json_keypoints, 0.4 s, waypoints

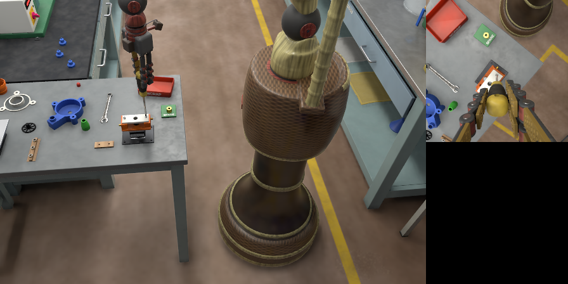R 543 177 1124, 1 0 -100, -78 63 -1, 31. Base. Camera 232 1213 1974, 5 -67 -74, -100 -9 2
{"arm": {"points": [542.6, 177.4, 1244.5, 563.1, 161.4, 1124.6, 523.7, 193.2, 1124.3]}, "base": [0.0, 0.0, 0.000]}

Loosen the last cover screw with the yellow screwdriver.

{"arm": {"points": [544.6, 176.7, 1239.7, 556.9, 178.7, 1120.0, 537.9, 171.8, 1119.6]}}
